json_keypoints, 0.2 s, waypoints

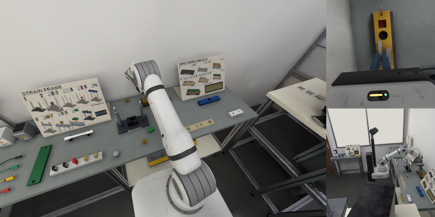R 735 -20 72, -1 -44 -90, -100 2 0, 10. Base. Camera -2 124 734, 63 -22 -75, -33 -94 0
{"arm": {"points": [736.1, 32.9, 179.8, 749.7, -20.5, 72.2, 720.2, -19.9, 72.3]}, "base": [0.0, 0.0, 0.000]}

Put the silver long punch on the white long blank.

{"arm": {"points": [736.2, 33.1, 175.4, 745.2, -20.4, 67.9, 725.2, -20.0, 67.9]}, "base": [0.1, 0.0, 0.000]}
